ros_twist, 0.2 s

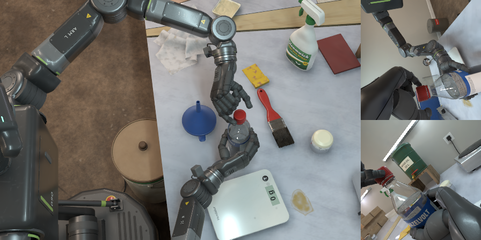R 590 132 115, 26 96 -9, 95 -25 17, 52, tips 15 17 124, 22 85 125, 5 84 125, -12 83 122, -27 82 109. L 592 135 238, 54 -64 -54, 76 65 0, 31, tips 15 -17 124, 15 -82 126, 6 -44 74, -10 -40 66, -22 -39 60. Camera 427 -381 1231, 0 46 -89, 99 -13 -7

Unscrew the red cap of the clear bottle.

right_twist: {linear: {x: 0.000, y: 0.000, z: 0.000}, angular: {x: 0.00, y: 0.00, z: 0.00}}
right_gripper: {position: 0.037}
right_thumb: {thumb_x: 0.000, thumb_y: 0.000, thumb_z: 0.000}
right_index: {index_x: 0.000, index_y: 0.000, index_z: 0.000}
right_middle: {middle_x: 0.000, middle_y: 0.000, middle_z: 0.000}
right_ring: {ring_x: 0.000, ring_y: 0.000, ring_z: 0.000}
right_little: {little_x: 0.000, little_y: 0.000, little_z: 0.000}
left_twist: {linear: {x: 0.000, y: 0.000, z: 0.000}, angular: {x: 0.00, y: 0.00, z: 0.00}}
left_gripper: {position: 0.028}
left_thumb: {thumb_x: 0.000, thumb_y: -0.015, thumb_z: 0.000}
left_index: {index_x: -0.001, index_y: -0.008, index_z: -0.006}
left_middle: {middle_x: 0.000, middle_y: 0.000, middle_z: 0.000}
left_ring: {ring_x: 0.000, ring_y: 0.000, ring_z: 0.000}
left_little: {little_x: 0.000, little_y: 0.000, little_z: 0.000}
